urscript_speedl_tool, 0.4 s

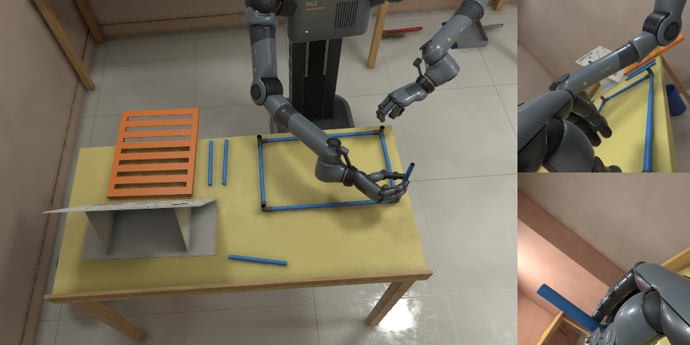R 346 1126 610, 98 -2 19, 19 0 -98, 7, tips 16 31 124, 24 54 125, 6 55 124, -13 42 57. L 350 1170 885, -37 91 -21, 79 42 44, 35, tips 17 -21 123, 26 -72 124, 6 -72 125, -13 -40 67. Base. Camera 2051, -5 86 50, 100 6 0

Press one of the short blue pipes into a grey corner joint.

speedl(in_tool([-0.007, 0.001, 0.000, 0.00, 0.00, 0.00]), a=5) # right
rq_move(255) # right
set_thumb([0.000, 0.000, 0.000]) # right
set_index([0.000, 0.000, 0.000]) # right
set_middle([0.000, 0.000, 0.000]) # right
set_ring([0.000, 0.000, 0.000]) # right
speedl(in_tool([0.000, 0.000, 0.000, 0.00, 0.00, 0.00]), a=5) # left
rq_move(163) # left
set_thumb([0.000, 0.000, 0.000]) # left
set_index([0.000, 0.000, 0.000]) # left
set_middle([0.000, 0.000, 0.000]) # left
set_ring([0.000, 0.000, 0.000]) # left
set_base([0.000, 0.000, 0.000])
